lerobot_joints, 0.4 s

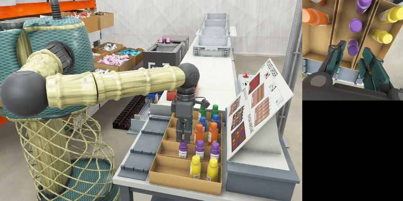R joints 117 77 61 110 -85 -85 47, 638 -506 145, 0 0 -100, -27 -96 0, 42. Torso joints 569. Base. Camera 522 -1269 631, -1 91 -41, 100 0 -2
{"j1.pos": 116.9, "j2.pos": 77.1, "j3.pos": 60.9, "j4.pos": 109.8, "j5.pos": -85.5, "j6.pos": -85.4, "j7.pos": 46.7, "grip.pos": 37, "t1.pos": 569.0, "forward.pos": 0.0, "left.pos": 0.0, "turn_left.pos": 0.0}

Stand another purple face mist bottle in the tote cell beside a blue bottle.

{"j1.pos": 115.3, "j2.pos": 77.0, "j3.pos": 59.3, "j4.pos": 109.9, "j5.pos": -86.8, "j6.pos": -82.5, "j7.pos": 46.8, "grip.pos": 37, "t1.pos": 569.0, "forward.pos": 0.0, "left.pos": 0.0, "turn_left.pos": 0.0}
